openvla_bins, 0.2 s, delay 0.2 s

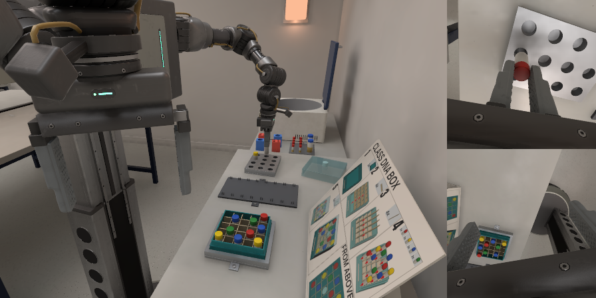R -102 43 288, 3 92 39, -97 11 -19, 110. L 190 -26 1177, 3 92 39, -27 39 -88, 19. Base. Camera 1391, -3 -92 -39

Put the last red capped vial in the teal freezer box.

128 128 128 128 128 128 255 113 142 92 128 128 128 30 128 128 128
